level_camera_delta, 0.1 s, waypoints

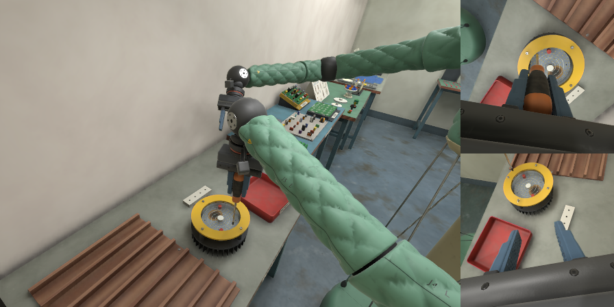R 33 392 792, -10 71 -70, -99 0 13, 50. L 59 420 486, 1 100 0, -96 1 27, 27. Base. Camera 658, 5 53 84, 100 -9 0

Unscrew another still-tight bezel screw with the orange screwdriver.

R499501499500500500500 L452502497501520501473 B500500500
